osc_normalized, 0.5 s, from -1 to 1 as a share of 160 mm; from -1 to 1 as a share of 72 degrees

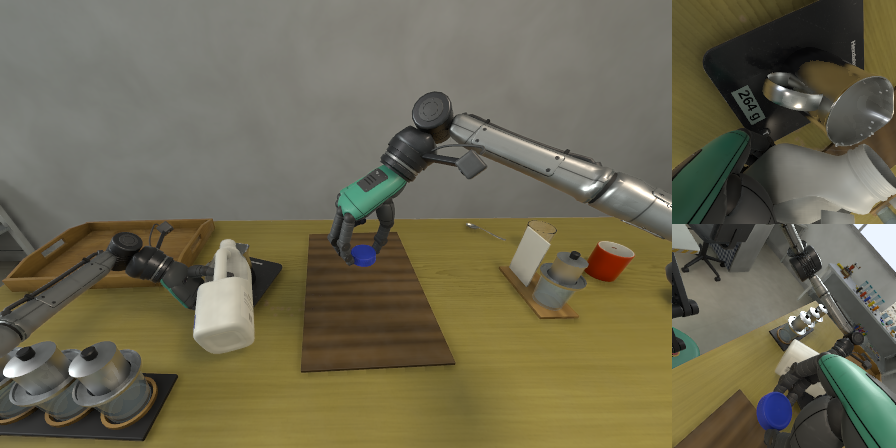R 499 -42 438, 3 0 -100, -34 94 -1, 32, tips 15 23 124, 25 71 126, 6 67 126, -10 43 56, -22 42 51. L 593 240 265, 0 -100 -7, -10 -7 99, 61, tips 6 -7 123, 21 -81 126, 5 -84 126, -12 -89 121, -27 -91 108. Base. Head 0 24. Camera 157 1 703, 85 0 -53, 0 -100 0

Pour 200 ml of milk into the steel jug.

[0.000, 0.000, 0.000, 0.000, 0.000, 0.000, 0.66, 0.000, 0.000, 0.000, 0.000, 0.000, 0.000, 0.000, 0.000, 0.000, 0.000, 0.000, 0.000, 0.000, 0.000, 0.000, -0.006, -0.001, 0.009, -0.003, 0.019, 0.000, 0.03, 0.000, 0.000, 0.000, 0.000, 0.000, 0.000, 0.000, 0.000, 0.000, 0.000, 0.000, 0.000, 0.000, 0.000, 0.000, 0.000, 0.000, 0.000, 0.000, 0.000]
